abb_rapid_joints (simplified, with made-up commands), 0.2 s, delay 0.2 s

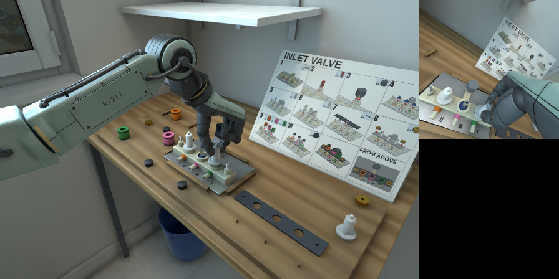R joints 59 2 106 -2 -74 4, 347 -421 106, -3 5 -100, 45 -89 -6, 5, tips 20 38 148, 21 71 150, 8 54 78, -13 51 69. Torso joints 784. Base. Camera -176 -351 448, 85 -8 -52, -11 -99 -2
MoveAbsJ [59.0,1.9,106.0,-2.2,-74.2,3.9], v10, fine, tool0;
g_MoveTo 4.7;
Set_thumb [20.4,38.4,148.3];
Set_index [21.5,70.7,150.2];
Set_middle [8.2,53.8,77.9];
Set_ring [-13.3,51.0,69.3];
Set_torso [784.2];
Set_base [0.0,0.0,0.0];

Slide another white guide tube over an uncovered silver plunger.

MoveAbsJ [59.1,2.1,105.2,-2.2,-73.6,3.8], v20, fine, tool0;
g_MoveTo 0.0;
Set_thumb [22.0,45.7,146.4];
Set_index [22.4,63.9,148.1];
Set_middle [8.2,53.7,77.7];
